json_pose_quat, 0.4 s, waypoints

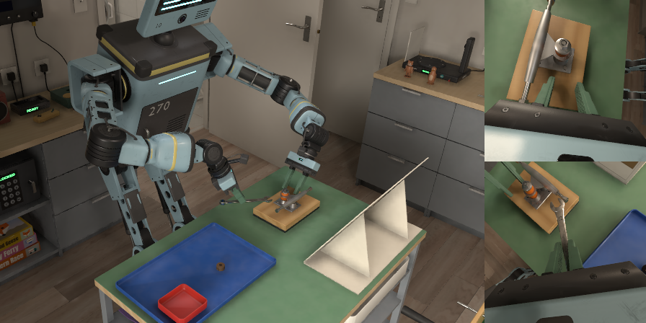R 513 -71 914, 32 41 -85, 80 -61 1, 12. L 545 164 854, -1 -58 -81, -100 1 0, 40. Base. Camera 1388 -1137 1862, -55 66 -51, 75 66 4
{"right": {"position": [0.513, -0.071, 0.914], "rotation": [0.118, -0.862, -0.428, -0.246], "gripper": 0.012}, "left": {"position": [0.545, 0.164, 0.854], "rotation": [0.216, 0.670, -0.677, 0.214], "gripper": 0.040}, "base": [0.000, 0.000, 0.000]}

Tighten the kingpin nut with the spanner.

{"right": {"position": [0.517, -0.010, 0.900], "rotation": [0.147, -0.806, -0.525, -0.229], "gripper": 0.000}, "left": {"position": [0.545, 0.165, 0.853], "rotation": [0.217, 0.670, -0.677, 0.214]}}
